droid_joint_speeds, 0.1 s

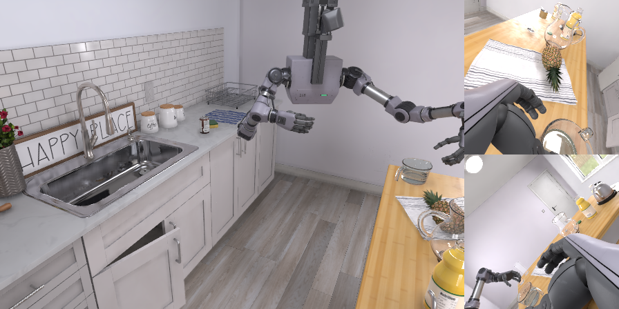R joints 25 28 118 93 -69 54, 505 -135 1207, -27 95 -13, 96 27 0, 60, tips 15 9 124, 24 84 125, 5 84 125, -14 85 122, -36 85 109. L joints 54 38 54 69 -99 16, 601 455 1073, -22 -77 -60, -93 -2 36, 60, tips 15 -9 125, 24 -84 125, 5 -84 125, -14 -84 122, -36 -85 110. Torso joints 555. Base. Camera 1920 -507 1668, -91 2 -41, 2 100 0

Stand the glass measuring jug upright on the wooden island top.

[0.00, 0.00, 0.00, 0.00, 0.00, 0.00, 0.37, 0.000, 0.000, 0.000, 0.000, 0.000, 0.000, 0.000, 0.000, 0.000, 0.000, 0.000, 0.000, 0.000, 0.000, 0.000, 0.00, 0.01, 0.00, 0.01, -0.01, 0.00, 0.37, 0.000, 0.000, 0.000, 0.000, 0.000, 0.000, 0.000, 0.000, 0.000, 0.000, 0.000, 0.000, 0.000, 0.000, 0.000, 0.000, 0.000, 0.000, 0.00]
